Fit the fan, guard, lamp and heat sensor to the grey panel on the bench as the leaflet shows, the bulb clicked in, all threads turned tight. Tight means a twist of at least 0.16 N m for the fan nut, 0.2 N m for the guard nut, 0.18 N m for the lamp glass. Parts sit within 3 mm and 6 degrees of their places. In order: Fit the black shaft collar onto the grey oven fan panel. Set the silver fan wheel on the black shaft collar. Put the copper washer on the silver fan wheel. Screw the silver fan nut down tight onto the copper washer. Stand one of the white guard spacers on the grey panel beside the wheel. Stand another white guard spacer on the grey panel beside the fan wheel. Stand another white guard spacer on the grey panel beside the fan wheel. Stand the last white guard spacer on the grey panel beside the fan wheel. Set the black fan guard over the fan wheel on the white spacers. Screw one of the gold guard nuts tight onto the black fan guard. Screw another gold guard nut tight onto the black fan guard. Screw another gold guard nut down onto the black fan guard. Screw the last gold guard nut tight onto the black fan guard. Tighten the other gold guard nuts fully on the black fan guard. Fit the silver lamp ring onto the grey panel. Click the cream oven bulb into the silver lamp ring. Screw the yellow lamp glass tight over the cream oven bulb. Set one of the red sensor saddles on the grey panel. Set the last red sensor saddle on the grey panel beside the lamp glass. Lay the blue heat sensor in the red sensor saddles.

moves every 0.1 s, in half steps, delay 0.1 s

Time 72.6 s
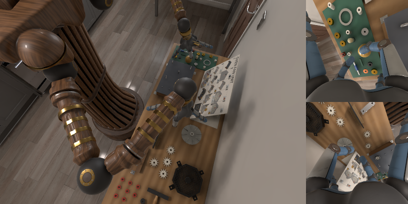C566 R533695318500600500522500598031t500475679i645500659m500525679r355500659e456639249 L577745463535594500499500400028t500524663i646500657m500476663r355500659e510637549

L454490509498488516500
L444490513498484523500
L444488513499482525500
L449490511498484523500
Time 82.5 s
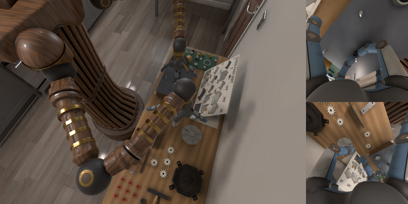C566 R533695318500600500522500598031t500475679i645500659m500525679r355500659e456639248 L550749419510599497471500404015t500517661i626500672m501482661r373500671e533640518

L498502499
L501502498
hold
L499502502
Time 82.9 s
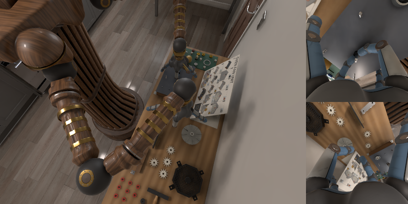C566 R533695318500600500522500598031t500475679i645500659m500525679r355500659e456639248 L550749419510599497471500404015t500517661i626500672m500482661r373500671e533640517

L499504502
L499508502
L497512503
hold
L499498502
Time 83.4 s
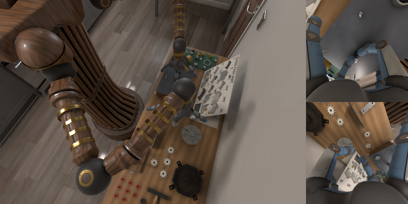C566 R533695318500600500522500598031t500475679i645500659m500525679r355500659e456639248 L550749419510599497471500404015t500516661i626500672m500482661r373500671e533640517

hold
hold
hold
hold
hold
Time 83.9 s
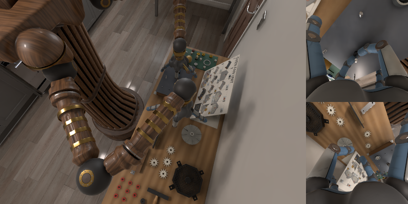C566 R533695318500600500522500598031t500475679i645500659m500525679r355500659e456639248 L550749419510599497471500404015t500517661i626500672m500482661r373500671e533640517

R520496492 Lt500499500
R546494485500502500500 L499500502t500499500m500501500
R575494477500504500500 Lt500501500m500499500
R593496468500506500500e555490531 Lt500502500m500498500
